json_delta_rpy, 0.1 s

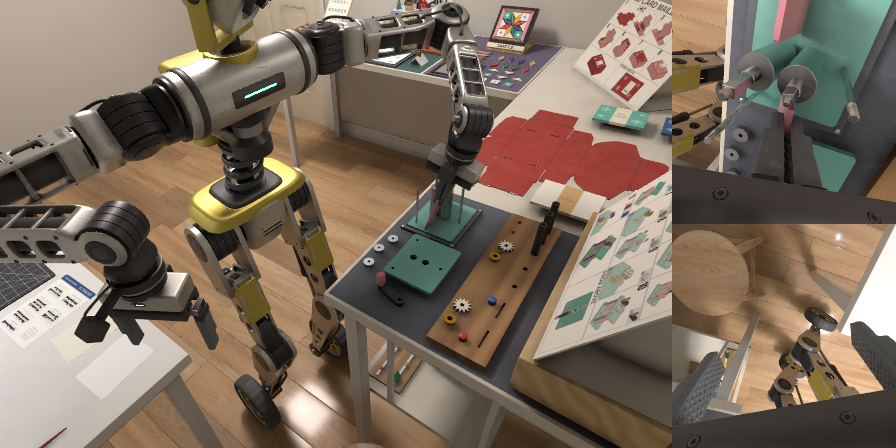R 300 -358 196, 0 0 -100, -79 -62 0, 110. L 342 277 97, -21 -12 -97, 97 11 -22, 3. Base. Camera 763 -420 715, -57 50 -65, 71 70 -8

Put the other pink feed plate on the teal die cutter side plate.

{"left": {"position": {"x": -3.9, "y": 1.1, "z": 0.9}, "rotation": {"roll": 0.6, "pitch": -2.8, "yaw": 0.0}, "grip": 0.00}}
